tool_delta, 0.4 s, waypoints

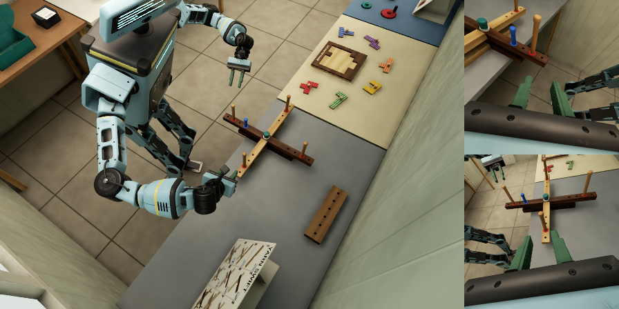R -45 986 503, 34 57 75, 91 0 -42, 34. L -26 1097 1040, -23 55 -80, -96 0 28, 34. Base. Camera 1240, -3 86 50, 100 4 0

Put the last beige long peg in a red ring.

done
